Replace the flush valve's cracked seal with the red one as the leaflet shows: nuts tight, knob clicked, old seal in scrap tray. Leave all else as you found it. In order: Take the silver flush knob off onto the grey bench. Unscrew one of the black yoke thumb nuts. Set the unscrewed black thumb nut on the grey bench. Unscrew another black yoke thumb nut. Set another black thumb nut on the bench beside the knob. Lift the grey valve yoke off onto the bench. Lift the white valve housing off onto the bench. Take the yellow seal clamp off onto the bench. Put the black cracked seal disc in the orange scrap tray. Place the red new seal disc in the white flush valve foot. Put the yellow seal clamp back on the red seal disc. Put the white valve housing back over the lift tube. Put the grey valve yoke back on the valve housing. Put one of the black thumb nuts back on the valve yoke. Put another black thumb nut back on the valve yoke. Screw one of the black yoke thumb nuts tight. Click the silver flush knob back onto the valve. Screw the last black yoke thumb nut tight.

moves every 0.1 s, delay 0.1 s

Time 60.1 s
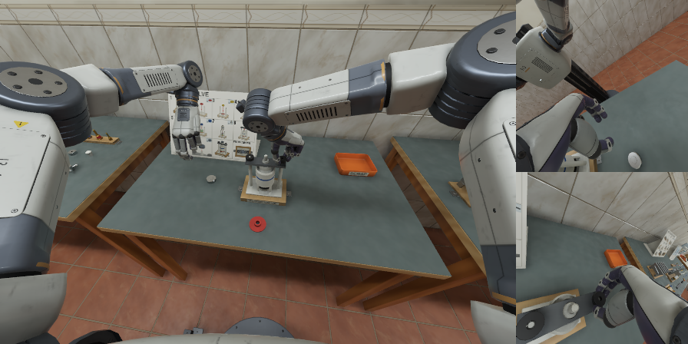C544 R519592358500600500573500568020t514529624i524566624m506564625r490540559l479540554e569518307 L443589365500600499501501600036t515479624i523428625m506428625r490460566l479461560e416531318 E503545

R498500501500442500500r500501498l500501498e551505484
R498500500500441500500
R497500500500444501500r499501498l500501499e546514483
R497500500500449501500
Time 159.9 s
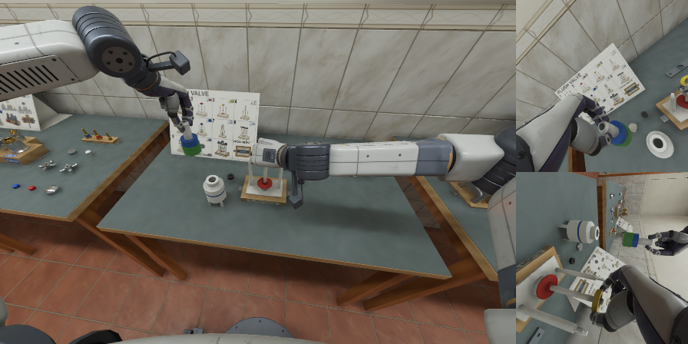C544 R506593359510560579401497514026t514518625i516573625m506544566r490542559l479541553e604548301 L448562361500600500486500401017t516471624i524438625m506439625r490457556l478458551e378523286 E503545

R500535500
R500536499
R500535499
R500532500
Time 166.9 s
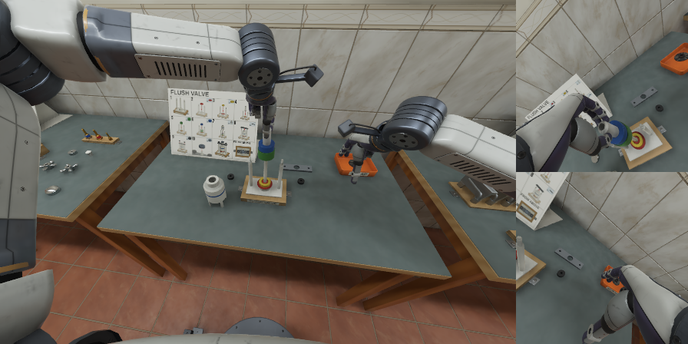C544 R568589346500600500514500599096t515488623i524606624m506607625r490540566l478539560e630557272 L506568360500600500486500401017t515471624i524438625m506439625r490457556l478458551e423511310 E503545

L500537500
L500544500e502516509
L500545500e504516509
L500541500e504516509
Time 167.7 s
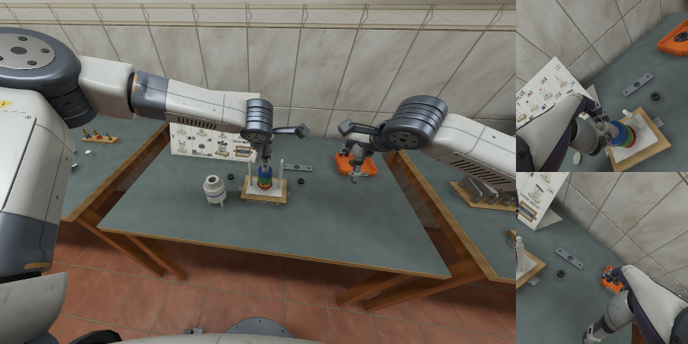C544 R568589346500600500514500599096t515488623i524606624m506607625r490540566l478539560e630557271 L506596360500600500486500401017t515471624i524438625m506439625r490457556l478458551e425522316 E503545

hold
hold
hold
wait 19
Rt500517501i500486501m500488500 Lt501496499i499503499m500501500
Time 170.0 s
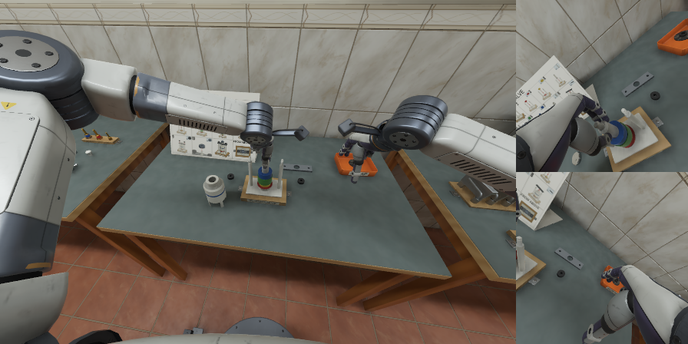C544 R568589346500600500514500599096t515488623i524606624m506607625r490540566l478539560e630557272 L506597360500600500486500401017t515471624i524438625m506439625r490457556l478458551e425522317 E503545

Lt500501500i500501500m500501500
Rt500514501i500488500m500488500 Lt500502500i500498500m500498500
Rt500512500i500489500m500488500 Lt500504500i500496500m500495500
Rt500507500i500488500m500488500 Lt500510500i500487500m500487500r500501502l500501501
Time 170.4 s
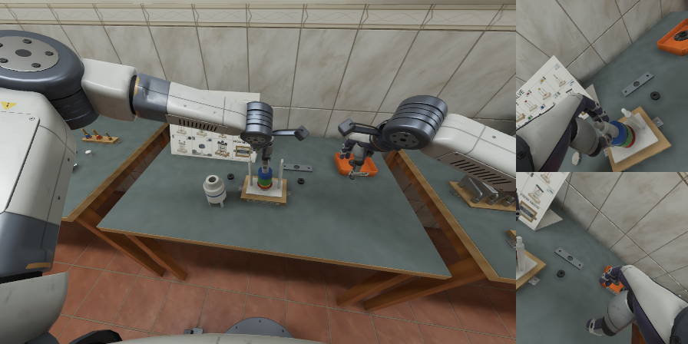C544 R568589346500600500514500599072t515505624i524590625m506593625r490540566l478539560e630557272 L506597360500600500486500401021t515473624i524437625m506438625r490457556l478458551e425522317 E503545

Rt500505500i500495500m500488500 Lt500508500r500500504l501503503
Rt500504500i500495500m500495500 Lt500504500i500493500r500501503l500501503
Rm500496500 Lr500502506l501502503
Rt500499500i500499500m500499500 Ll500501505
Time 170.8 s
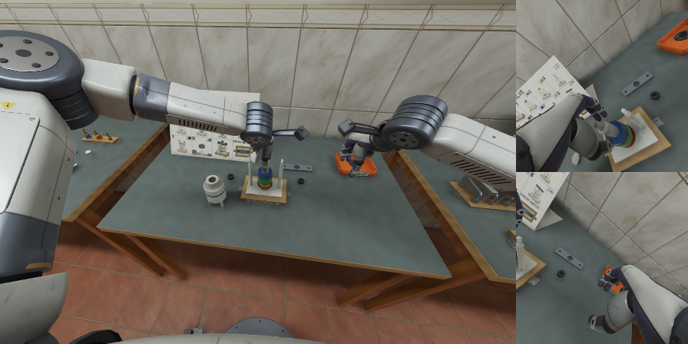C544 R568589346500600500514500599053t515513625i524580626m506581625r490540566l478539560e630557272 L506597360500600500486500401040t515481624i524426626m506426625r490458560l478460554e425523317 E503545

Rt501504500i500498500m500496500r500500499l500500499 Lr500500503
Rt500499500i500499500m501500500r499500500l501500500 Lr500500502
Rt500505500i500497500m500498500r500500499l501500500 Lr500500502
Rt500501500i500501500m500501500r500500501 L500493500l501500501
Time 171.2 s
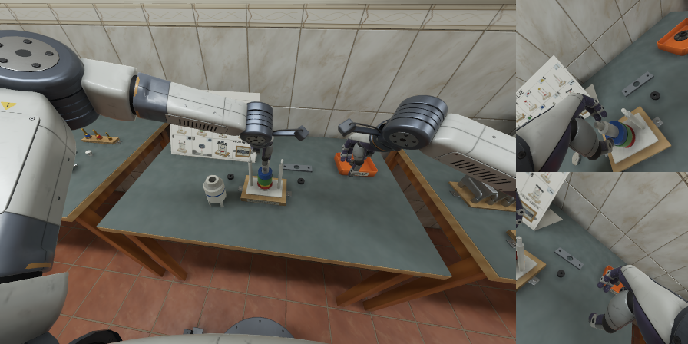C544 R568589346500600500514500599049t515514625i524578626m506578625r490540566l479539559e630557272 L506597360500600500486500401040t515481624i524426626m506426625r490459564l478461559e425523317 E503545

Ri500501500 L500481500
Rt500499500 L500470500t500507500i500494500m500493500
R500500500 L499467499
L491473497m500495500e490486490
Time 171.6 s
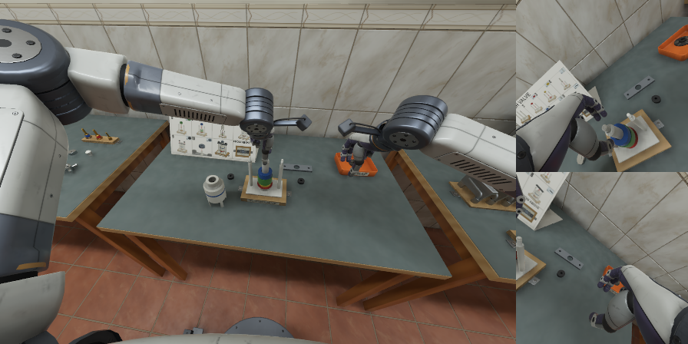C544 R568589346500600500514500599049t515515625i524579626m506579625r490540566l479539560e630557272 L506589360500600500486500401047t515484624i524423626m506422625r490459566l479461560e424520315 E503545

L478486494e478490488
R497504506 L464499491e466497487
R491511516 L454508488e457505485
R484520528 L450514487e453509482
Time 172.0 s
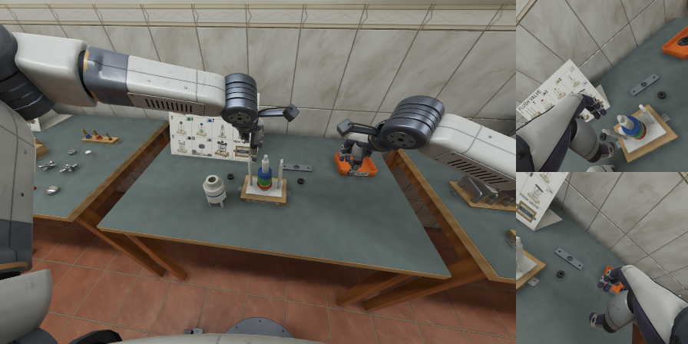C544 R567590348500600500514500599049t515515625i524579626m506579625r490540566l479539560e629557272 L495584358500600500486500401053t515487624i524420626m506419625r490459566l479461560e415516311 E503545

R480527537 L449518487e454512480
R477531542 L450518487e454514478
R477532542 L451518487e456516475
R476532543501501500500 L456517488e461516475
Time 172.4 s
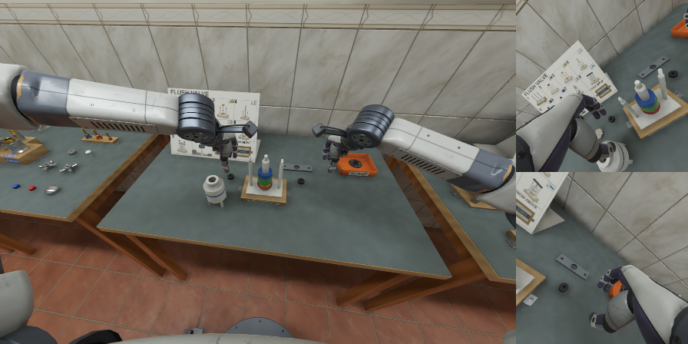C544 R559601363500600499514501599049t515515625i524579626m506579625r490540566l479539560e621562284 L475591352500600500486500401053t515487624i524420626m506419625r490459566l479461560e396521303 E503545

R476531543 L464513490e470514478
R477531543 L477508494
R478531543e464512526 L490504497
R480529539e465510523
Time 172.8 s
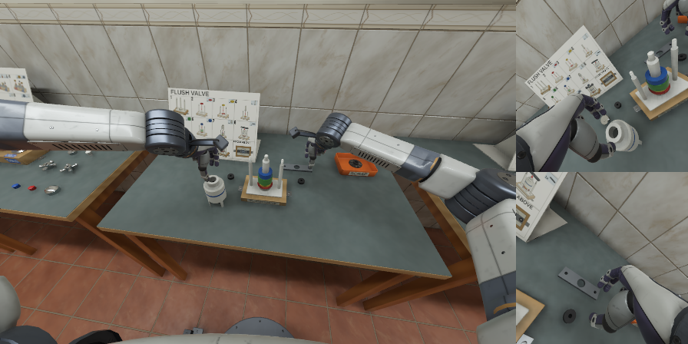C544 R550614381500600499515501599049t515515625i524579626m506579625r490540566l479539560e608567297 L462596349500600500486500401053t515487624i524420626m506419625r490459566l479461560e383526294 E503545

R483523533
R489515521
R495506509
R499501502
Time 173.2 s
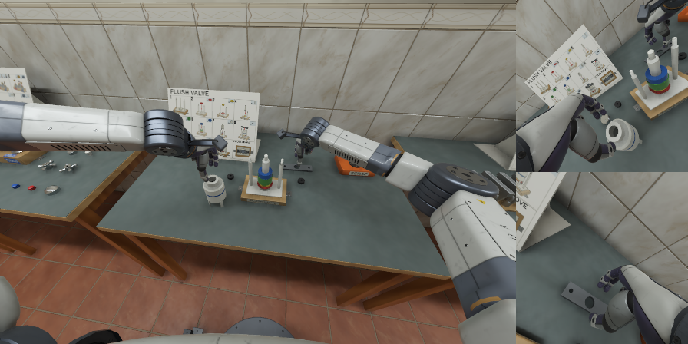C544 R543622392500600499515501599049t515515625i524579626m506579625r490540566l479539560e595571305 L461596349500600500486500401053t515487624i524420626m506419625r490459566l479461560e383527294 E503545

hold
hold
R501510501500499500500 L499510500
R501519501500498500500 L499519500
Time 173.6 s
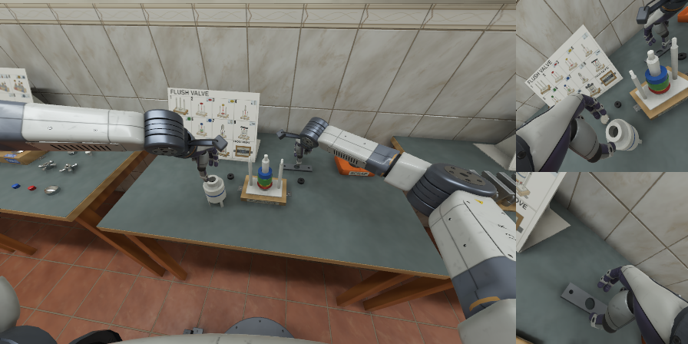C544 R543622393500600500515500599049t515515625i524579626m506579625r490540566l479539560e595571305 L461596349500600500486500401053t515487624i524420626m506419625r490459566l479461560e382527294 E503545

R501524501 L500524500
R501522501 L500523500t500494500i500505500m500505500
R501518500 L500518499e502505505
R500511499 L500511500i500505500m500505500
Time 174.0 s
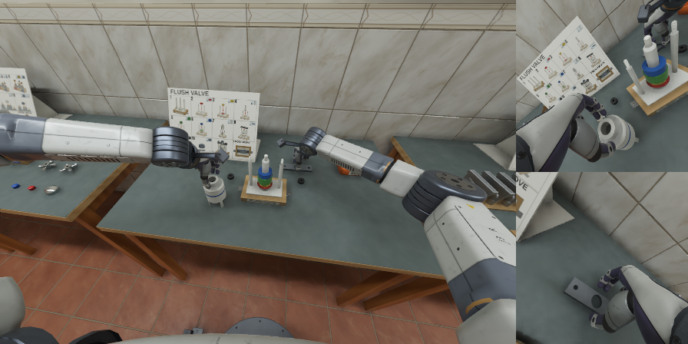C544 R544632393500600500513500599049t515515625i524579626m506579625r490540566l479539560e594575304 L461605349500600500486500401048t515485624i524422626m506422625r490459566l479461560e383531296 E503545

L500504500t500496500i500506500m500505500
R500502500 Lt500497500i500506500m500505500
R500502500 Lt500497500i500506500m500505500
Rt500505500i500495500m500495500 Lt500501500i499500500m500505500
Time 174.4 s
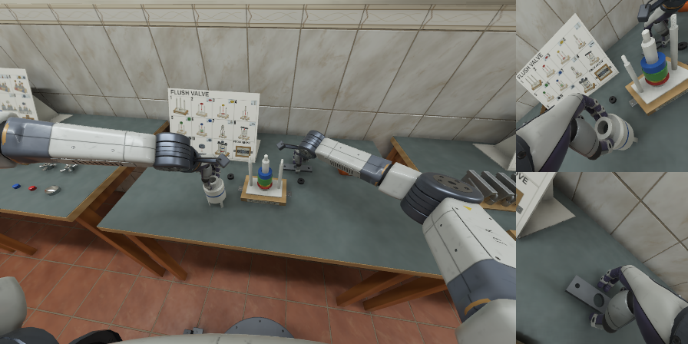C544 R544633393500600500513500599049t515515624i524579626m506579625r490540566l479539560e594577304 L461607349500600500486500401038t515481624i524428626m506428625r490459566l479461560e383532297 E503545

Lt500499500i499502500m500501500
Ri500494500m500495500 Lt500493499i499504499m500501499r500500499l500499499
Rt500505500i500494500m500495500 Lt501488498i500506498m500503498r500500497l500500497
Rt500505500i500494500m500495500 Lt501491499i500505499m500502499
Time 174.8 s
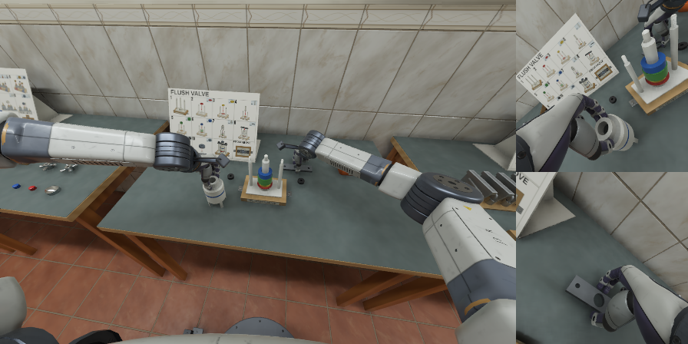C544 R544633393500600500513500599041t515518625i524574626m506573625r490540566l479539560e594577304 L461607349500600500486500401037t515481624i524430626m506429625r490459565l479461559e383532297 E503545

Rt500505500i500494500m500495500 Lt501491499m500503499r500500497l501500497
Rt500506500i500493500m500495500 Li499506499m500504499r500500497
Rt500503500i500493500m500495500 Ll501499498
Rt500504499i499497499m500499499 Lr500500497l500500498
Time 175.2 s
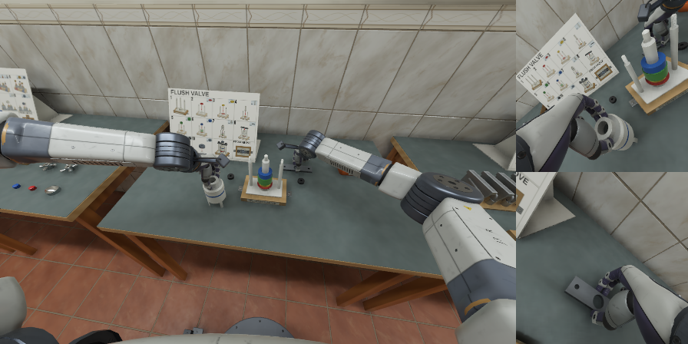C544 R544633393500600500513500599033t515520625i524568626m506568626r490540566l479539560e594577304 L461607349500600500486500401036t515480624i524430626m506429625r490459561l479461555e383532297 E503545

Rt501509498i499496498m500498498r500500498l500501499 Lt501490498l500500498
Rt501514497i499495498m500496498r500500497l500500497 Lr499499497l500500498
Rt501515497r500500497 Ll500499498
Ri499494499r500500497l501500497
Rm500495499r500500497 Lr500499498l500499499
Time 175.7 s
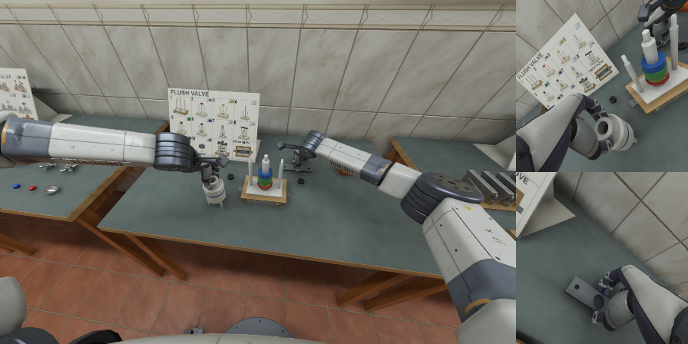C544 R544633393500600500513500599032t515521624i524568625m506568625r490540564l479539557e594577304 L461607349500600500486500401036t515480624i524430625m506429625r490459558l479460552e383532297 E503545

Rr500500497l501501498 Lt501489498l500499499
Rr500500497l500500498 Li499507499r500499499
Lm500505499r500499499l500499499
Rr500501497l500500498
Lt501488498
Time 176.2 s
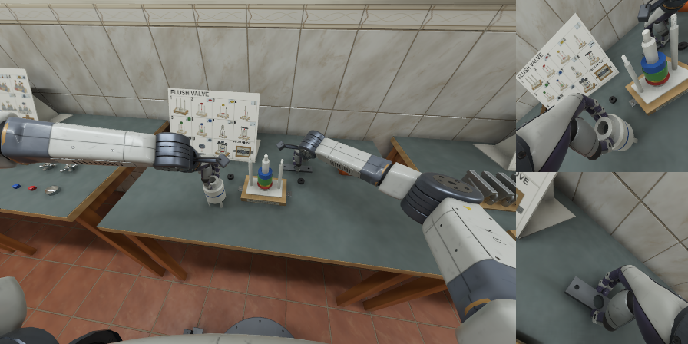C544 R544633393500600500513500599032t514521624i524567626m506568625r490540559l479539554e594577304 L461607349500600500486500401036t515480624i524430626m506429625r490458556l478458551e383532297 E503545

hold
Rr499501499l500501499
hold
R501495500 L500493501
R501483500t502513498r500501499l500501499 L500480500
R504470493e512485497 L503464499
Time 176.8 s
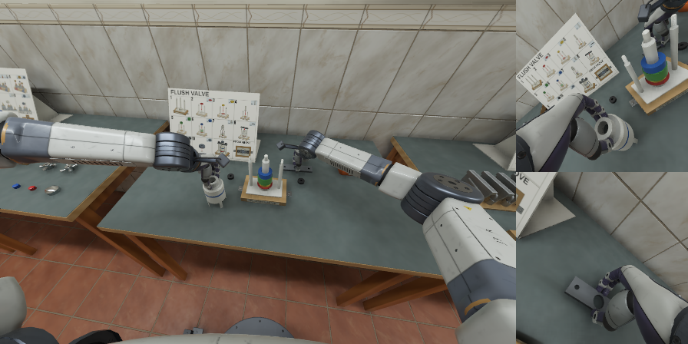C544 R544633393500600500513500599032t514521624i524568626m506568625r490541557l478541552e594576304 L461606349500600500486500401035t515480624i524430626m506429625r490457556l478458550e383531297 E503545

R510462480e523482491 L507451497
R517459469e533479484 L513445494
R520462463 L522447490
R522464460 L530454489e521470502
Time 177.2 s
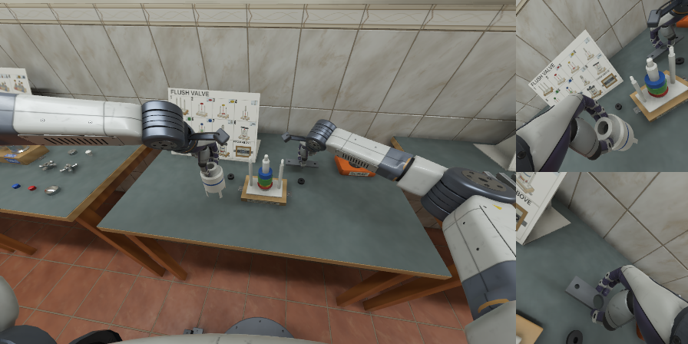C544 R548619386500600500513500599032t515521625i524568626m506568625r490542556l478541551e603570301 L464588348500600500486500401035t515480624i524430626m506429625r490457556l478458550e384523293 E503545

R522465458499501500500 L537460489e529468507
R523466457 L542462495e535470511
R523466457 L544464504e539475513
R523466458 L543467514e541480514
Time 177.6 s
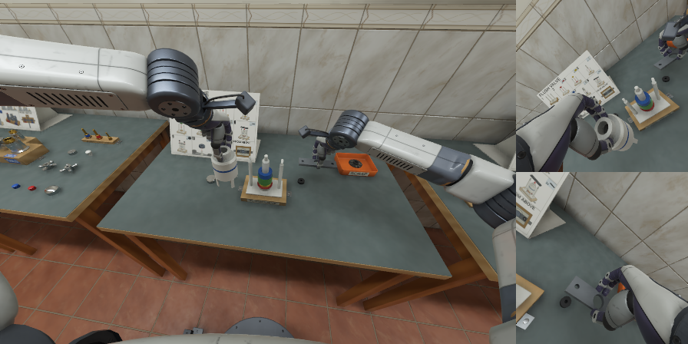C544 R556604369500600501514499599032t515521625i524568626m506568625r490542556l478541551e616563290 L478570344500600500486500401035t515480624i524430626m506429625r490457556l478458550e395511295 E503545

R523466458 L542470523e542485515
R520469461 L540474529e542490516
R516475468 L538479532e542495516
R511483479 L532490529e536500515
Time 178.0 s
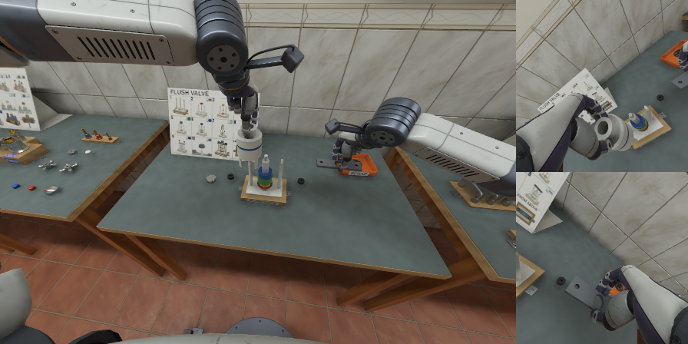C544 R565591351500600500514500599032t515521625i524568626m506568625r490542556l478541551e627557276 L496558352500600499486499401035t515480624i524430626m506429625r490457556l478458550e412504301 E503545

R505492490 L522504520e524504512
L511510511e512504508
L503507505
hold
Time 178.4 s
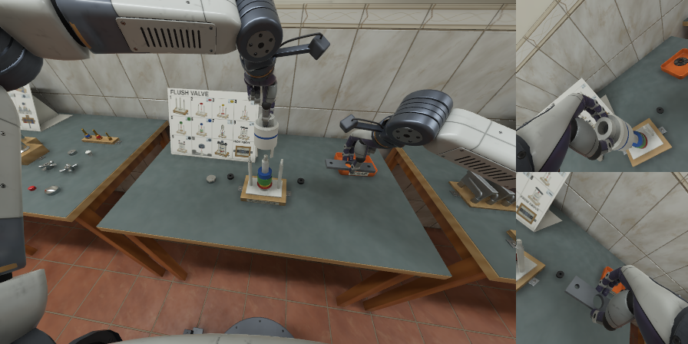C544 R568586346500600500514500599032t515521625i524568626m506568625r490542556l478541551e629555271 L506557360499600499486499401035t515480624i524430626m506429625r490457556l478458550e423505306 E503545

hold
Lt502488498
L500501500
L500506499
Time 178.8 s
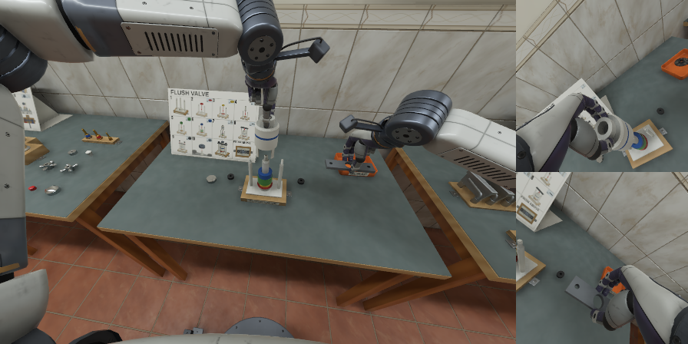C544 R568587346500600500514500599032t515521625i524568626m506568625r490542556l478541551e629555272 L506558361500600500486500401035t515480624i524430626m506429625r490457556l478458550e424505307 E503545

L501512499
L501519499
L500525500
L499536500e500511507
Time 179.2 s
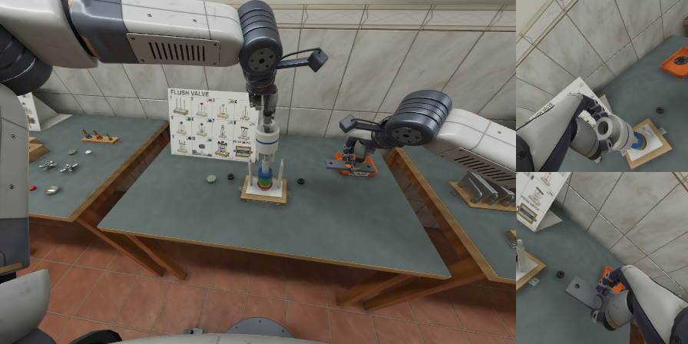C544 R568587346500600500514500599032t515521625i524568626m506568625r490542556l478541551e629555272 L506563360500600500485500401035t516480624i524430626m506429625r490457556l478458550e424507308 E503545

L500546500e501514509
L500552500e503517511
L500553500e504520513
L500549499e504520512
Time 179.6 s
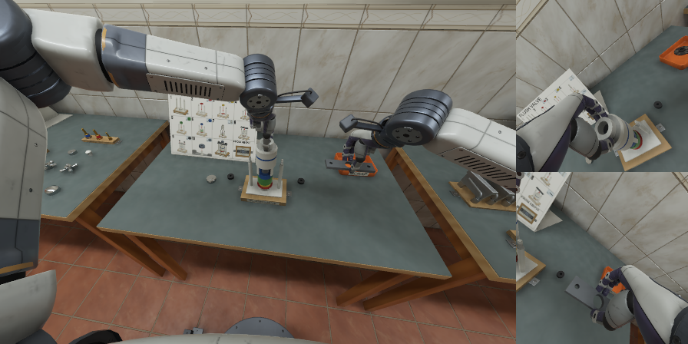C544 R568586346500600500514500599032t515521625i524568626m506568625r490542556l478541551e629555272 L506580361500600500486500401035t516480624i524430626m506429625r490457556l478458550e425513312 E503545

L500543499e506519511
L500530500e504513507
L500517500
L500507500
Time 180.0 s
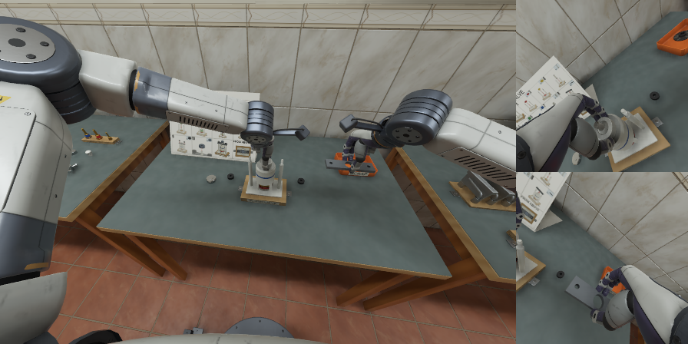C544 R568586346500600500514500599032t515521625i524568626m506568625r490542556l478541551e629555272 L506598360500600500485500401035t516480624i524430626m506429625r490457556l478458550e427520316 E503545

Rt500512498m499494498r500501499
hold
hold
Lt500494499i499504499m500502499
Lt501500500i500500501m500501500
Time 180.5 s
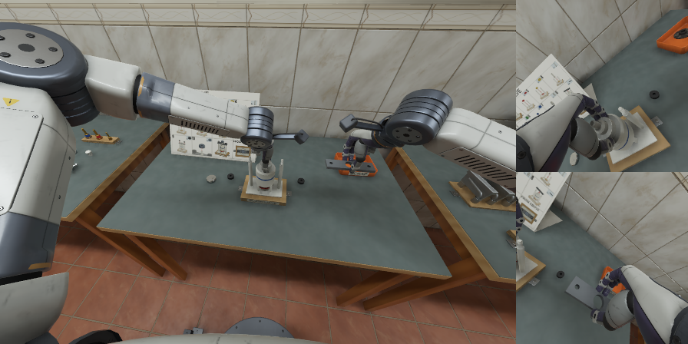C544 R568586346500600500514500599032t514521625i523568626m505568625r490543556l478541551e629555272 L506599360500600500486500401036t516481624i524430626m506429625r490457556l478458550e427521316 E503545

Lt500502500i500498500m500498500
Lt500504500i500496500m500496500
Lt500509500i500487499m500489500r500501502l500501501
Li500489499r500502506l501502505
Lt499503500i500494499m500494500r500501505l500501504
Lr500501503l501502504
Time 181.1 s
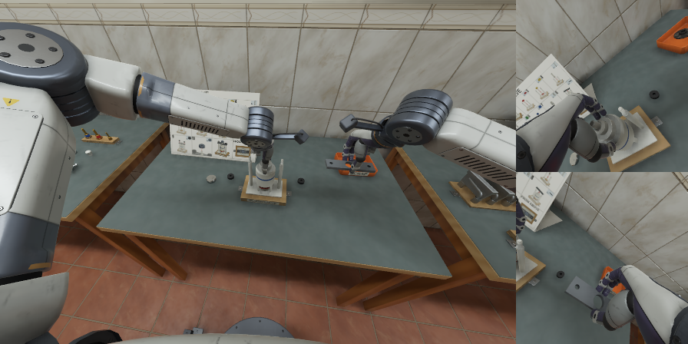C544 R568586346500600500514500599032t514521625i523568626m505568625r490543556l478541551e629555272 L506600360500600500486500401055t516489624i524419626m506420625r490459558l478459552e427521316 E503545

Lr500501505l501501504
Ll501501504
L500493500r500499503
L500481500r500500502
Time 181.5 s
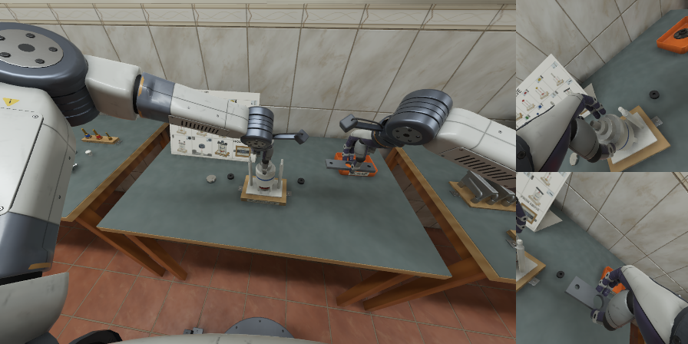C544 R568586346500600500514500599032t514521625i523568626m505568625r490543556l478541551e629555272 L506600360500600500486500401055t515488624i524418625m506418625r490460564l479461558e427521316 E503545

L500468500t500495500i500505500m500505500l500500501
L499459500500501500500e494481489
L494462502500503500500t500495500i500505500m500505500
L486475506500505500500t500496500i500505500m500505500
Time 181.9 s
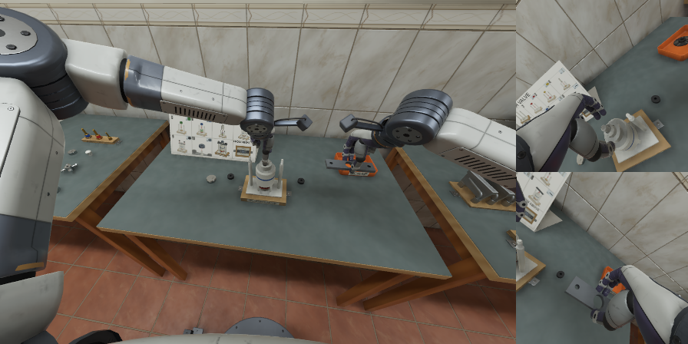C544 R568586346500600500514500599032t514521625i523568626m505568625r490543556l478541551e629555272 L506588360500600500485500401048t515485624i524422625m506422625r490460566l479461559e425516314 E503545

L479492510500508500500t500496500m500505500
L475505512500511500500t500496500i500504500m500503500
R494499502 L470515514500514500500i500501500r500500499
R483498504 L465523516500515500500t500493499i500503500m500504499r500499498l500499498e465521495
